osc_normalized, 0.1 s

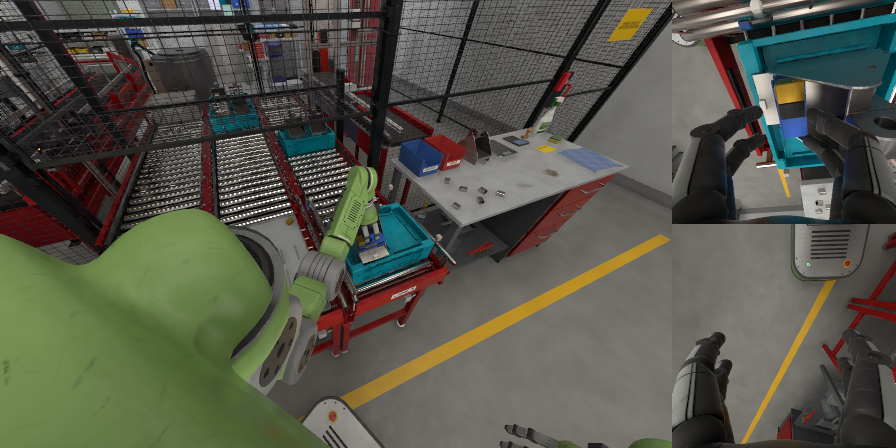R 355 -292 202, 0 0 -100, 0 100 0, 126, tips 18 -74 147, 18 74 147, -18 74 147, -18 -74 147. L 595 356 248, 16 -10 -98, 58 82 1, 48, tips 18 32 147, 18 -32 147, -18 -31 146, -18 32 146. Base. Head 43 46. Camera 93 55 883, 51 48 -72, 68 -73 0

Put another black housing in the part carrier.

[0.000, 0.000, 0.000, 0.000, 0.000, 0.000, -1.00, 0.000, 0.000, 0.000, 0.000, 0.000, 0.000, 0.000, 0.000, 0.000, 0.000, 0.000, 0.000, -0.108, 0.029, 0.007, 0.006, -0.009, -0.190, 0.24, 0.000, 0.000, 0.000, 0.000, 0.000, 0.000, 0.000, 0.000, 0.000, 0.000, 0.000, 0.000, 0.000, 0.000, 0.000, 0.000, 0.000]
